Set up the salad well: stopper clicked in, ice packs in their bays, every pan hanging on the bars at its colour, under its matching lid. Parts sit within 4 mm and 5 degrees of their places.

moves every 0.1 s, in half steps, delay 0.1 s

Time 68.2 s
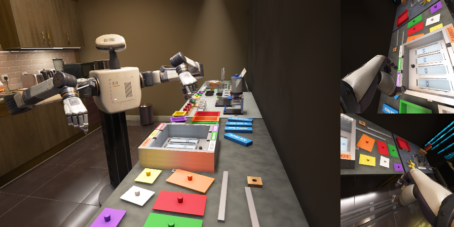C516 R406573462500600500559500419014t515527624i515567625m506544574r490540566l479539559e315550505 L520563531513599502474501596039t515490624i516416625m506457574r490460565l479461559e542538629

L578540566504518494500
L580542568504520494500
L580542568502520492500
L580542570500520492500
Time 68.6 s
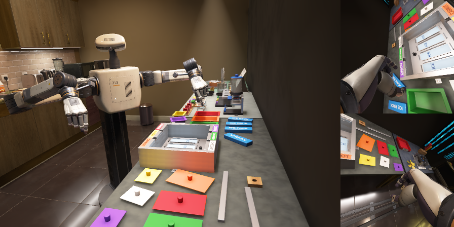C516 R406574462500600500559500419014t515527624i515567625m506544574r490540566l479539559e315549505 L539573547519598502489500599042t515493624i515414625m506457574r490459566l479461559e542544650

L580540568500520494500
L580540568500520492500
L580542568498518492500
L580542570498518492500
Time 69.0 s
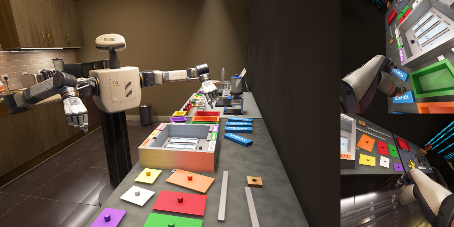C516 R406573462500600500559500419014t515527624i515567625m506544574r490540566l479539559e315549505 L555581562525597498504501600042t515493624i515414625m506457574r490459566l479461559e538547667

L580542570498520492500
L582542568500520492500
L582544568500520492500
L580542568498520492500
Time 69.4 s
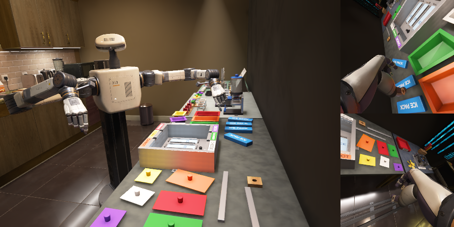C516 R406573462500600500559500419014t515527624i515567625m506544574r490540566l479539559e315549505 L572590577529595493517502598042t515493624i515414625m506457574r490459566l479461559e534547678

L578542568498520492500
L582542570500520492500
L580542570500522492500
L580542568498522492500
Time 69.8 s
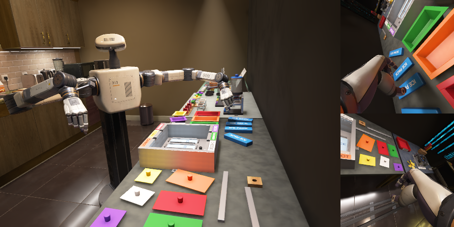C516 R406573462500600500559500419014t515527624i515567625m506544574r490540566l479539559e315549505 L590599591533594488531502595042t515493624i515414625m506457574r490459566l479461559e532548681

L580542568497520490500
L576544566500518492500
L561544553500514494500e518516461
L544544536500512494500
